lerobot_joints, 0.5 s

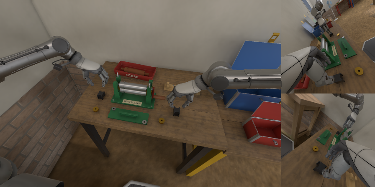R joints 81 63 -91 122 100 -35 -24, 535 -110 75, 0 0 -100, 1 100 0, 41, tips 14 22 134, 25 79 136, 6 80 136, -11 43 72. L joints 43 75 -38 110 108 -65 -42, 573 318 117, 1 -1 -100, -19 98 -1, 42, tips 14 -22 134, 25 -80 136, 6 -80 136, -11 -80 132. Torso joints 675. Base. Head 9 47. Camera 133 14 572, 66 11 -74, 16 -99 0
{"right_j1.pos": 81.1, "right_j2.pos": 63.0, "right_j3.pos": -91.3, "right_j4.pos": 121.6, "right_j5.pos": 99.9, "right_j6.pos": -34.6, "right_j7.pos": -23.6, "right_grip.pos": 40, "right_thumb_x.pos": 13.9, "right_thumb_y.pos": 21.9, "right_thumb_z.pos": 134.1, "right_index_x.pos": 25.2, "right_index_y.pos": 79.0, "right_index_z.pos": 135.7, "right_middle_x.pos": 6.5, "right_middle_y.pos": 79.8, "right_middle_z.pos": 135.5, "right_ring_x.pos": -10.7, "right_ring_y.pos": 43.3, "right_ring_z.pos": 71.9, "left_j1.pos": 43.2, "left_j2.pos": 74.9, "left_j3.pos": -38.4, "left_j4.pos": 110.4, "left_j5.pos": 108.1, "left_j6.pos": -65.4, "left_j7.pos": -41.8, "left_grip.pos": 40, "left_thumb_x.pos": 13.9, "left_thumb_y.pos": -22.0, "left_thumb_z.pos": 133.7, "left_index_x.pos": 25.0, "left_index_y.pos": -79.6, "left_index_z.pos": 135.9, "left_middle_x.pos": 6.4, "left_middle_y.pos": -80.0, "left_middle_z.pos": 135.8, "left_ring_x.pos": -10.9, "left_ring_y.pos": -80.3, "left_ring_z.pos": 131.7, "t1.pos": 674.6, "forward.pos": 0.0, "left.pos": 0.0, "turn_left.pos": 0.0, "pan.pos": 9.4, "tilt.pos": 47.5}

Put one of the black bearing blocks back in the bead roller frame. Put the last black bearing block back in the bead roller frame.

{"right_j1.pos": 81.1, "right_j2.pos": 63.1, "right_j3.pos": -91.4, "right_j4.pos": 121.7, "right_j5.pos": 99.8, "right_j6.pos": -34.6, "right_j7.pos": -23.5, "right_grip.pos": 40, "right_thumb_x.pos": 14.0, "right_thumb_y.pos": 21.1, "right_thumb_z.pos": 134.0, "right_index_x.pos": 25.1, "right_index_y.pos": 79.2, "right_index_z.pos": 135.7, "right_middle_x.pos": 6.5, "right_middle_y.pos": 80.0, "right_middle_z.pos": 135.6, "right_ring_x.pos": -10.3, "right_ring_y.pos": 43.8, "right_ring_z.pos": 71.2, "left_j1.pos": 42.7, "left_j2.pos": 70.2, "left_j3.pos": -39.7, "left_j4.pos": 103.5, "left_j5.pos": 110.5, "left_j6.pos": -72.7, "left_j7.pos": -58.1, "left_grip.pos": 40, "left_thumb_x.pos": 13.5, "left_thumb_y.pos": -21.8, "left_thumb_z.pos": 133.5, "left_index_x.pos": 24.9, "left_index_y.pos": -79.6, "left_index_z.pos": 135.9, "left_middle_x.pos": 5.7, "left_middle_y.pos": -79.7, "left_middle_z.pos": 135.2, "left_ring_x.pos": -10.9, "left_ring_y.pos": -80.8, "left_ring_z.pos": 131.7, "t1.pos": 674.7, "forward.pos": 0.1, "left.pos": 0.1, "turn_left.pos": 0.0, "pan.pos": 9.4, "tilt.pos": 47.5}
